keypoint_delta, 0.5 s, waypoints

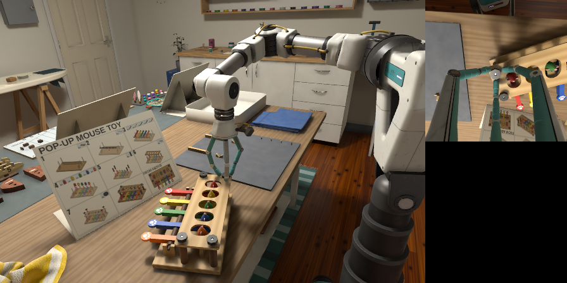R 22 503 784, 0 100 0, -84 0 -54, 31, tips 0 -22 200, 19 11 199, -19 11 199. Base. Camera 612, -2 44 90, 100 4 0

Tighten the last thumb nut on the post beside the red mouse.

R499501500481500489525500512t500517495i482489494m518490495 B500500500
